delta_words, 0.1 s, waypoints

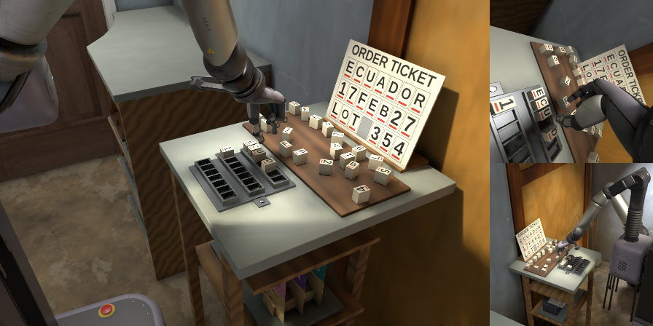R 36 389 687, 10 99 -9, 66 0 75, 18, tips 12 18 105, 13 61 105, 5 37 62, -8 34 55. Base. Camera 1261, -1 55 83, 100 2 0

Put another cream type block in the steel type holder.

R down 1 away 66 tipaway 2 ccw 36 tipleft 4 open 1t500500500i500501501m500500501r500500500 B500500500
